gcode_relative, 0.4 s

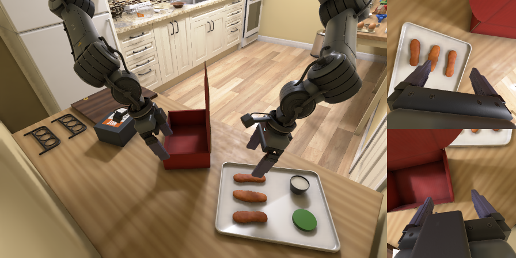R 423 78 984, -14 31 -94, 92 40 0, 94. L 372 340 964, 10 -30 -95, -94 -34 1, 94. Base. Camera 809 366 1430, -69 -34 -64, -40 92 -6

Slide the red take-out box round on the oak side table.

T1 G91 G1 X-8.5 Y15.4 Z-50.4 A0.1 B0.2 C-0.4 S40.4
